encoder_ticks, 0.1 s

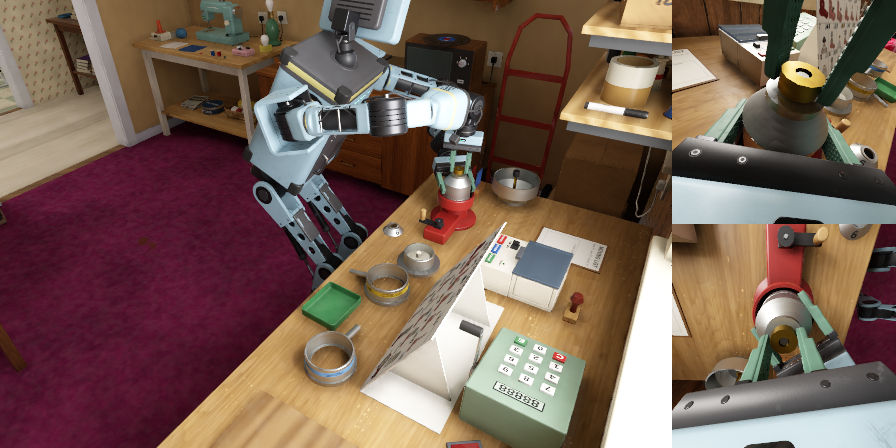R joints 135 14 -106 85 107 -80 150, 530 -40 950, 0 -1 -100, -99 -12 0, 33. L joints 98 33 -94 109 11 -21 63, 536 -48 882, 49 -81 -33, -85 -52 1, 85. Torso joints 384. Base. Camera 790 -1384 1687, -38 72 -58, 90 44 -3
3589,2213,841,3020,3269,1132,3755,33,3163,2425,976,3285,2168,1805,2763,85,384,0,0,2048

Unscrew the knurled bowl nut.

3586,2213,843,3018,3267,1131,3742,20,3161,2423,973,3280,2171,1806,2764,70,384,0,0,2048
